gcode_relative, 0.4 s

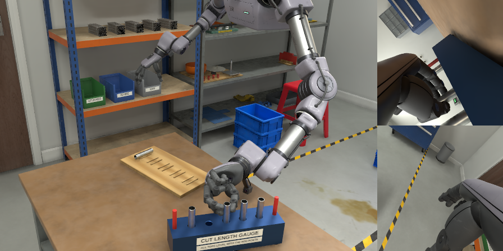R 323 -453 63, 0 0 -100, 100 0 0, 96, tips 15 -12 123, 26 105 124, 5 106 125, -16 106 122, -40 102 103. L 444 675 97, 25 97 -5, -97 25 4, 10, tips 15 -33 124, 21 -59 125, 5 -58 125, -12 -43 56, -28 -40 51. Base. Camera 789 1317 631, -33 -85 -41, -94 35 2

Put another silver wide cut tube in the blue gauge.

T2 G91 G1 X-0.8 Y-1.7 Z1.3 A0.0 B0.0 C0.0 S12.3
T2 M100 (thumb) -2.2 20.0 6.3
T2 M100 (index) 0.9 -9.9 3.2
T2 M100 (middle) 0.0 -10.3 4.4
